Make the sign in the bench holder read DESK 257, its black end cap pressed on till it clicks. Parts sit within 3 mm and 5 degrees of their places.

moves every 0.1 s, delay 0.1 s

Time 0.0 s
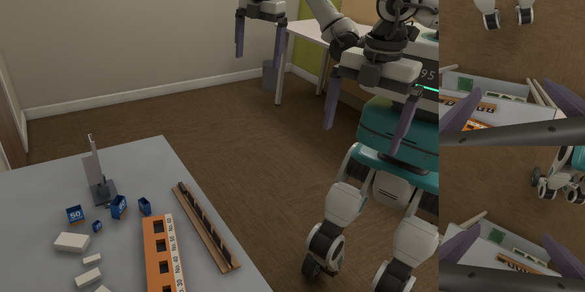C533 R528585495500600500574500432128e564531560 L573591398500600500574500432128e644536376

hold
B504500503
B513500509
B527500518
B540501527
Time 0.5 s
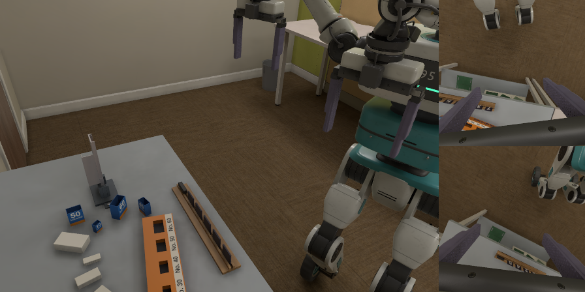C533 R526585491500600500575500434128e562531557 L572591394500600500575500434128e644536374

R498501497 B550502534
L500501498 B556502539
B561502542
B562502543
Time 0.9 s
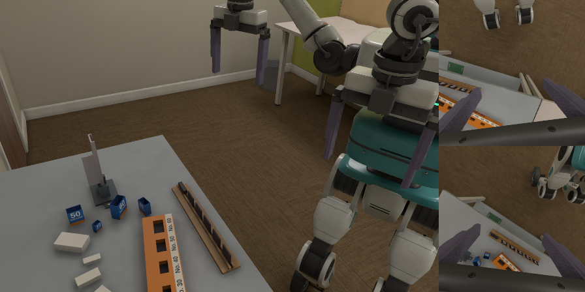C533 R510585459500600500582500442128e541531532 L567591368500600500582500442128e641536358

B560503542
B555502538
B547502533
B537501526
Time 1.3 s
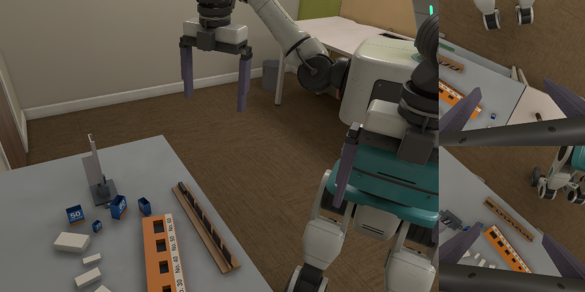C533 R497585422500600500588500453128e518531497 L565591339500600500588500453128e639536337

B525501518
R501499502 L500499502 B512500508
hold
hold
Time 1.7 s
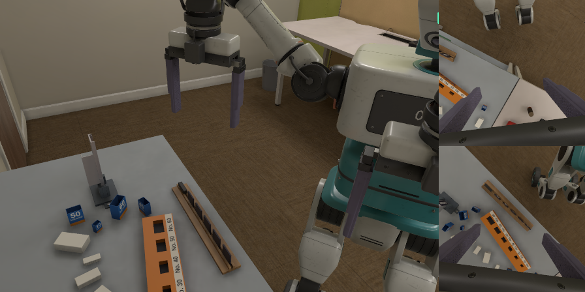C533 R494585407500600500590500457128e509531480 L565591328500600500590500457128e639536327

hold
hold
hold
hold
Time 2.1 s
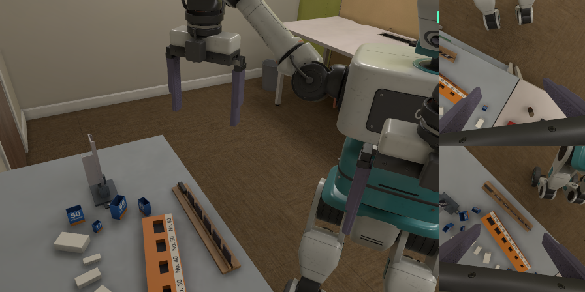C533 R494585408500600500590500456128e510531481 L565591329500600500590500456128e639536328

R500502500499502499460
R500505500499505499460
R500509500498510498460
R500513500497514497500
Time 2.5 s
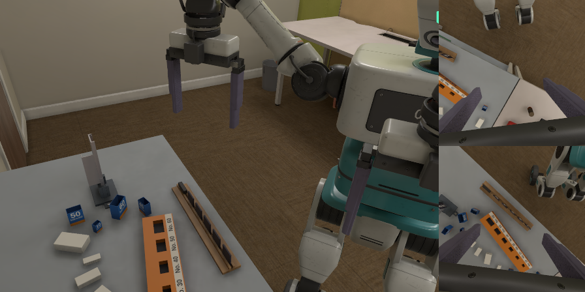C533 R494586408501600499587498452120e509531481 L565591328500600500590500457128e639536328

R500516501496517496460
R500517501496518496460
R500517500496518496460
R500518500496519496472
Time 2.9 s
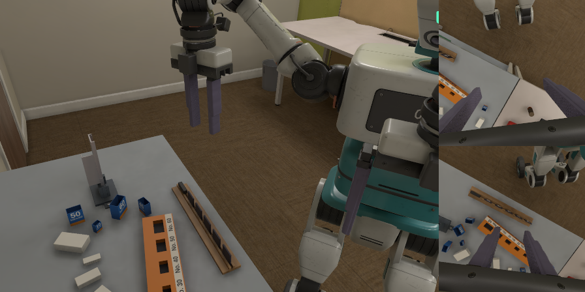C533 R494593409506599492572490431038e510534485 L565591328500600500590500457128e639536328

R499518500496519496500
R499517501496519495500e509501509
R499517501496518494500e509500508
R500517500497518494500
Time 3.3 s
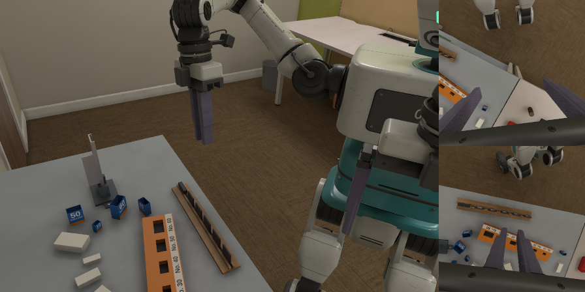C533 R494601409510598484548481414020e513536490 L565591328500600500590500457128e639536328

R500517500497518494500
R500517501497518493500
R499517501497518493500
R499517500498518493500
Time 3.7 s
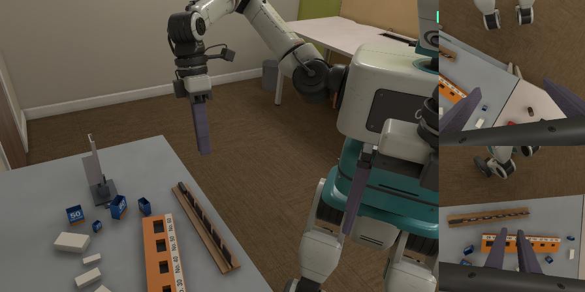C533 R493609409515596476520473406020e516537492 L565591328500600500590500457128e639536328

R500517500498518493500e501508507
R500517500498518492500e500512509
R499517500498518491500
R499517501498517491500
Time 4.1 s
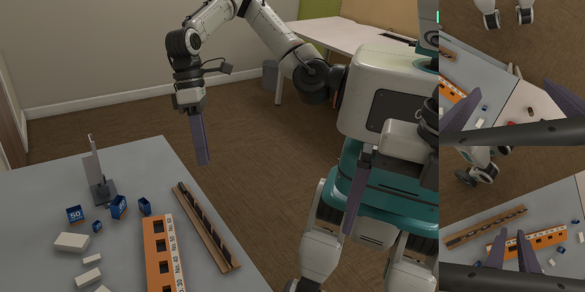C533 R493617409519593467487469406020e516540495 L565591329500600500590500457128e639536328

R500517501499517491500
R500517501499517491500
R500517500499517490500
R499518500499517490500
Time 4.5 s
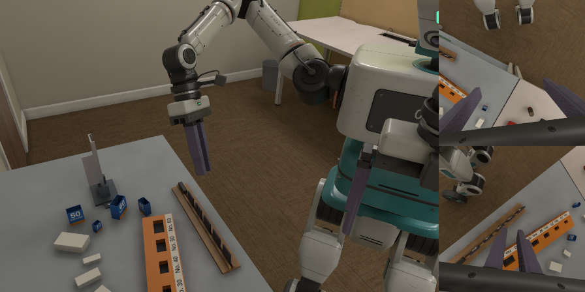C533 R493624409522589461462471412020e517541496 L565591328500600500590500457128e639536328

R499519500499516490500
R500519500499516489500
R500520500499516489500
R500521501500516489500
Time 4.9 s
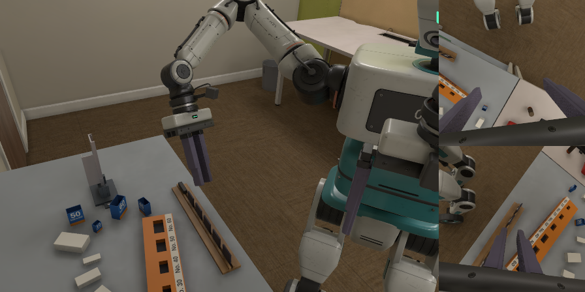C533 R493634409526584453434480428020e514543495 L565591328500600500590500457128e639536328

R500523500500516488500
R500524500500516488500e491517502
R499523500500514489500e492518504
R499520500500512491500e493516502
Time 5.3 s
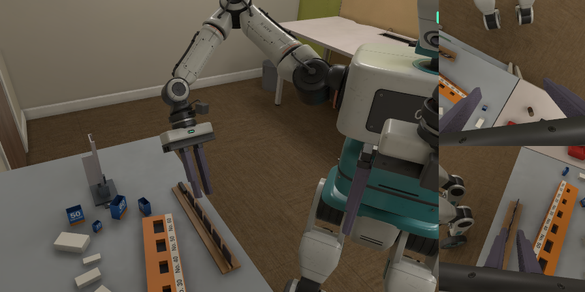C533 R493643409529579447418492443020e511547495 L565591328500600500590500457128e639536328

R500514500500509493500e496511502
R501508499500506496500e499509503
R500504500
hold
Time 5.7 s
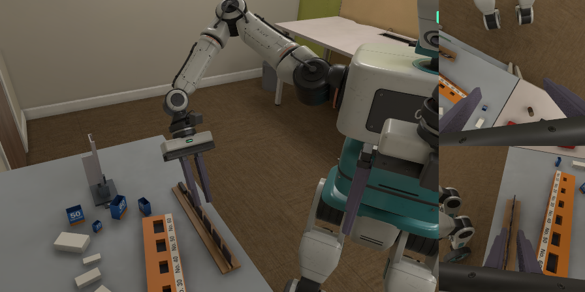C533 R493648409530577443411500454020e509553497 L565591328500600500590500457128e639536328

hold
R500504500
R501510499500500499500
R502517499
R502521498
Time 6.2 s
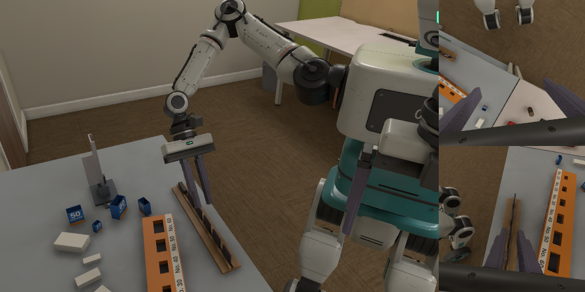C533 R493650409530577443411500453020e508554496 L565591328500600500590500457128e639536328

R502520497
R502517497
R502514498
R501511498
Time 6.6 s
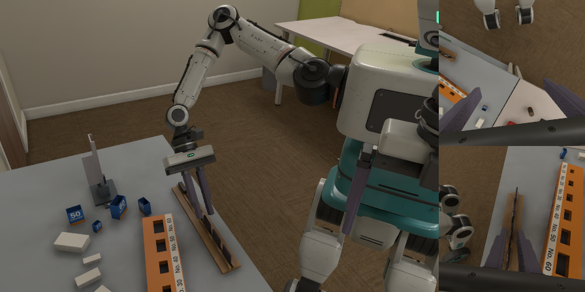C533 R494660408530576443411500453020e504559494 L565591328500600500590500457128e639536328

hold
hold
R500500500
R500500500500500500480
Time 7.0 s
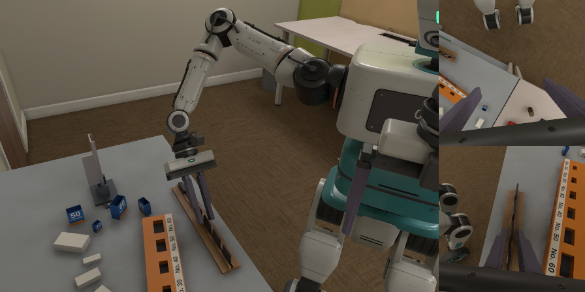C533 R494662407530576443411500453020e503559493 L565591328500600500590500457128e639536328

hold
hold
hold
hold
hold
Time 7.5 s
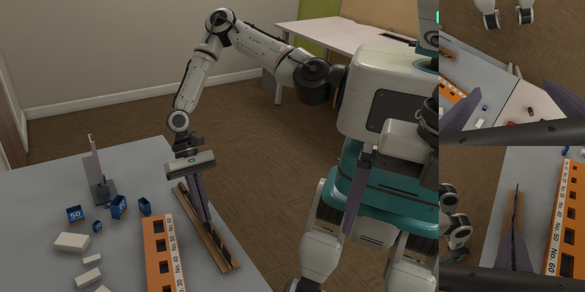C533 R494662407530576443411500453003e503559493 L565591328500600500590500457128e639536328

hold
hold
R500494500
R500486500
R499477501
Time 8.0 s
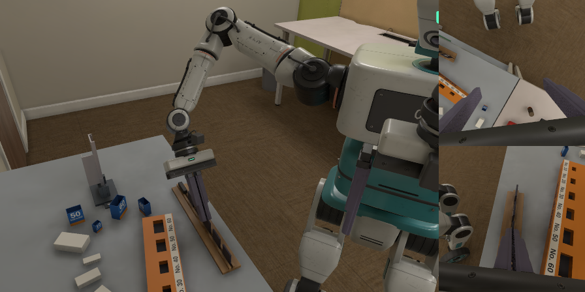C533 R494659407530577443411500454003e504558494 L565591328500600500590500457128e639536328

R497469502502499501500
R489463505506499503500
R480461509510500505500
R474461512513500506500
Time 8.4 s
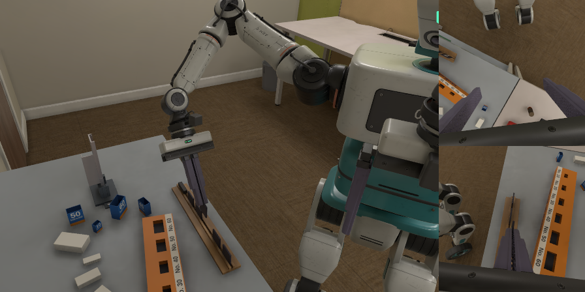C533 R489644409527583450412500453003e509549495 L565591328500600500590500457128e639536328

R470461514515500507500
R467462516516500508500
R465464517517500509500
R462467518518500509500
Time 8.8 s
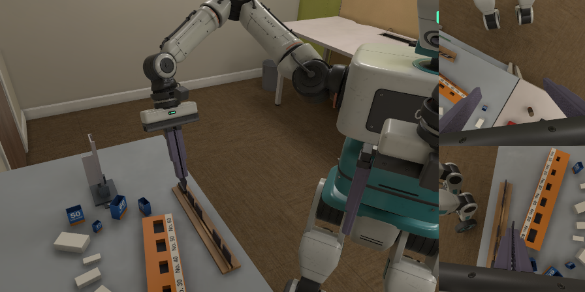C533 R475627416516595472412501453003e511538489 L565591328500600500590500457128e639536328

R458470519518500510500
R455475520519499510500
R453479522520499510500
R451484523520500511500e487487465
